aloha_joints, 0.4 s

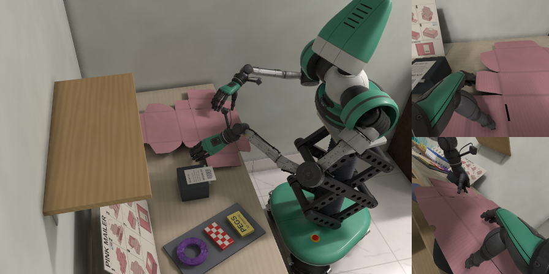R joints -12 35 25 113 89 -55 -48, 457 -325 27, 34 33 -88, 75 47 46, 96, tips 15 -14 122, 21 106 124, 4 106 125, -13 107 122, -28 104 102. L joints 57 14 -60 86 13 -64 90, 618 -71 29, 19 -49 -85, -95 -30 -4, 96, tips 16 12 123, 21 -104 124, 4 -106 125, -13 -107 122, -28 -104 102. Torso joints 199. Base. Camera 885 1206 1285, -16 -72 -67, -98 21 0
[0.990, 0.240, -1.042, 1.508, 0.225, -1.112, 1.564, 1.00, 0.016, 0.012, 0.123, 0.021, -0.104, 0.124, 0.004, -0.106, 0.125, -0.013, -0.107, 0.122, -0.028, -0.104, 0.102, -0.205, 0.606, 0.443, 1.977, 1.548, -0.968, -0.843, 1.00, 0.015, -0.014, 0.122, 0.021, 0.106, 0.124, 0.004, 0.106, 0.125, -0.013, 0.107, 0.122, -0.028, 0.104, 0.102, 0.199, 0.000, 0.000, 0.000]

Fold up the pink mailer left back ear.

[0.951, 0.276, -1.099, 1.541, 0.049, -0.969, 1.579, 1.00, 0.014, 0.012, 0.123, 0.021, -0.106, 0.124, 0.004, -0.106, 0.125, -0.013, -0.107, 0.122, -0.028, -0.104, 0.102, -0.200, 0.603, 0.441, 1.968, 1.554, -0.967, -0.856, 1.00, 0.015, -0.011, 0.123, 0.021, 0.106, 0.124, 0.004, 0.106, 0.125, -0.013, 0.107, 0.122, -0.028, 0.104, 0.102, 0.199, 0.000, 0.000, 0.000]
